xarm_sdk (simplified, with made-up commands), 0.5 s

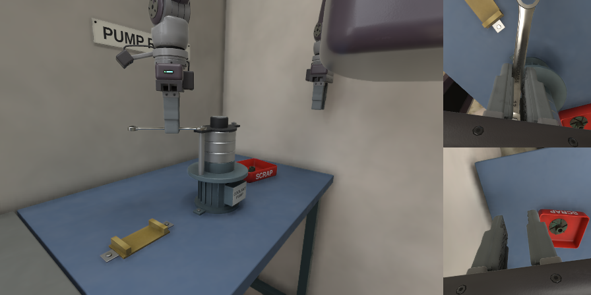R 252 -340 250, 0 0 -100, 1 100 0, 26. L 427 121 205, -2 1 -100, 69 -73 -2, 14. Base. Camera 55 447 276, 58 -78 -23, -80 -60 3
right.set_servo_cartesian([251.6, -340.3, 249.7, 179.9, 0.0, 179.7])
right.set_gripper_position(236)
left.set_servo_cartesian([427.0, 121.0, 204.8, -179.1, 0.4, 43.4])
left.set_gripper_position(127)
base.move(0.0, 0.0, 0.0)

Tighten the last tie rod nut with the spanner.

right.set_servo_cartesian([252.3, -342.0, 249.0, 179.8, -0.1, 179.7])
left.set_servo_cartesian([427.6, 134.9, 207.3, -179.9, 0.4, 50.4])
left.set_gripper_position(4)
base.move(0.1, -0.4, 0.0)
